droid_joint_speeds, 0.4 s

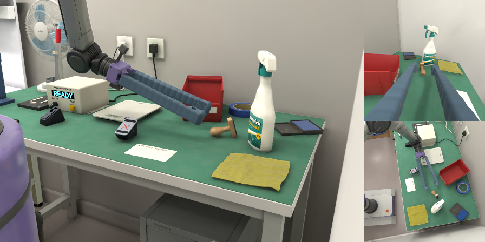R joints -32 68 88 -67 77 -24, 783 41 879, 26 -90 -36, -96 -28 0, 70. Torso joints 211. Camera -116 -460 1203, 80 50 -33, 54 -84 1

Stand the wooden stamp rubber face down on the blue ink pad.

[0.02, 0.02, -0.01, -0.02, -0.01, 0.01, 0.63, 0.000]
